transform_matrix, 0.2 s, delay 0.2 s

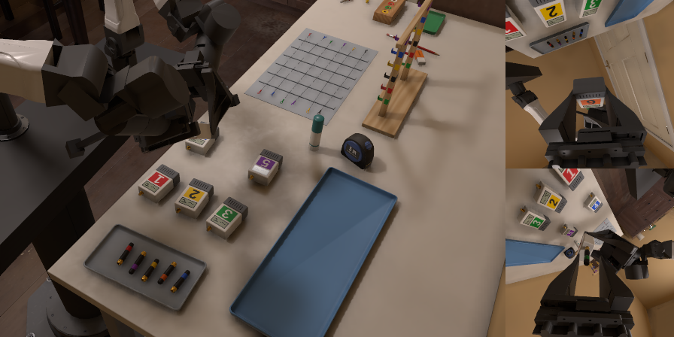R 383 -12 247, 9 78 -62, -59 54 60, 36. L 405 74 182, 26 -92 -29, 94 17 31, 49. Camera 755 -521 811, -25 63 -73, 91 41 4
right matrix: -0.806 -0.585 0.088 0.383 -0.311 0.545 0.779 -0.012 -0.504 0.600 -0.621 0.247; gripper: 0.036
left matrix: 0.235 0.938 0.256 0.405 0.348 0.165 -0.923 0.074 -0.908 0.306 -0.287 0.182; gripper: 0.049

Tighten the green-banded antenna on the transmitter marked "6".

right matrix: -0.103 -0.991 0.081 0.379 -0.620 0.128 0.774 -0.016 -0.778 0.029 -0.628 0.244
left matrix: 0.233 0.938 0.256 0.405 0.349 0.165 -0.922 0.074 -0.908 0.304 -0.289 0.182; gripper: 0.045
